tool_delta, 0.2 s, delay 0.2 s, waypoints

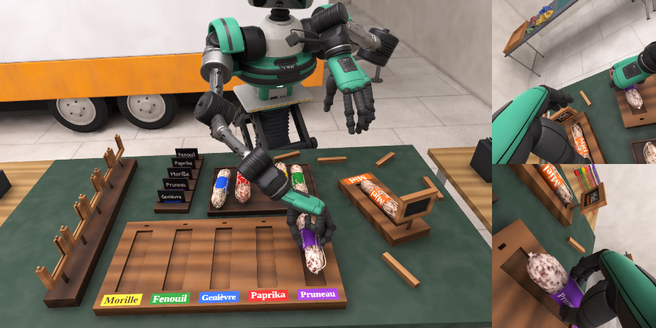R 118 591 531, 9 91 -40, 100 -8 4, 33, tips 15 21 124, 23 69 125, 6 69 125, -10 42 56, -22 42 51. L 200 375 710, 0 100 0, -33 0 95, 96, tips 15 12 123, 21 -106 124, 4 -106 125, -13 -107 122, -28 -104 102. Base. Camera 1485, -3 57 82, 100 5 0

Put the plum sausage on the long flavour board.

R511499525501500500485t501516497i499492498m500493498r501499501l501499500 L500500500
